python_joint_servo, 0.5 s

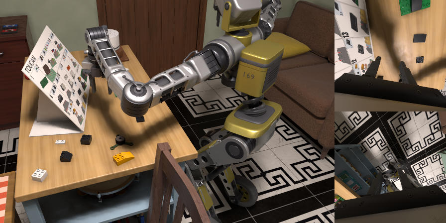R joints 121 77 -82 128 -58 115 -72, 270 -300 1026, 0 0 -100, -76 -65 0, 42. L joints 48 84 -28 107 -88 111 -37, 352 440 936, 0 0 -100, -84 -53 -1, 52. Torso joints 302. Base. Camera -429 1032 1509, 51 -64 -57, -78 -63 2
right.servo_j([2.118, 1.353, -1.424, 2.228, -1.019, 2.011, -1.264])
right.gripper.move(0.042)
left.servo_j([0.843, 1.460, -0.483, 1.863, -1.543, 1.937, -0.640])
left.gripper.move(0.052)
torso.move(0.302)
base.move(0.000, 0.000, 0.000)

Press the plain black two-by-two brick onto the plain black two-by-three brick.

left.servo_j([0.736, 1.873, -0.726, 1.724, -1.352, 1.566, -1.055])
